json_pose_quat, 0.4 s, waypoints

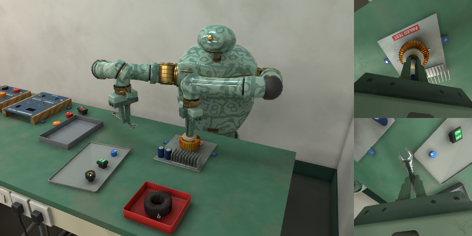R 499 -354 131, 0 0 -100, 77 -63 0, 13. L 475 -86 85, 0 -2 -100, 77 63 -1, 12. Base. Camera 1545 43 694, -88 -15 -45, -17 99 0
{"right": {"position": [0.499, -0.354, 0.131], "rotation": [0.001, 0.904, 0.428, -0.001], "gripper": 0.013}, "left": {"position": [0.475, -0.086, 0.085], "rotation": [0.004, 0.428, 0.904, -0.010], "gripper": 0.012}, "base": [0.000, 0.000, 0.000]}

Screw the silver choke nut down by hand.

{"right": {"position": [0.499, -0.353, 0.131], "gripper": 0.000}, "left": {"position": [0.474, -0.084, 0.085], "rotation": [0.005, 0.766, 0.643, -0.006], "gripper": 0.000}}
